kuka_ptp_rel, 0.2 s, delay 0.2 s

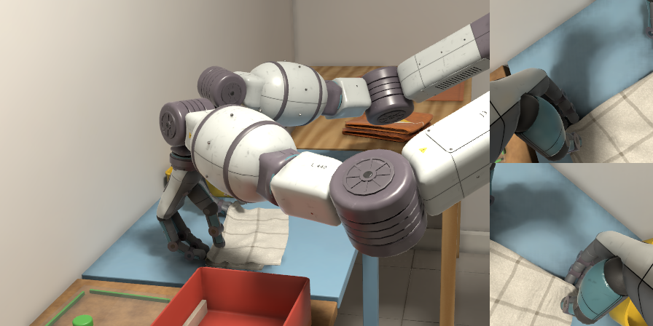R joints 79 27 -49 85 48 -100 44, 772 -123 33, -50 4 -87, 86 -7 -50, 20, tips 21 38 153, 30 80 154, 6 78 154. L joints 89 27 -64 80 58 -92 40, 786 87 32, -50 6 -87, -86 7 50, 18, tips 21 -38 153, 30 -76 155, 6 -76 154. Torso joints 439. Base. Camera 489 1359 645, 16 -93 -33, -99 -14 -6

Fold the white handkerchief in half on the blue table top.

R: PTP_REL {A1 0.19, A2 0.04, A3 0.14, A4 0.14, A5 0.16, A6 -0.33, A7 0.01}
R: GRIP(26.8)
L: PTP_REL {A1 0.19, A2 0.01, A3 0.12, A4 0.11, A5 0.12, A6 -0.31, A7 0.02}
L: GRIP(26.7)
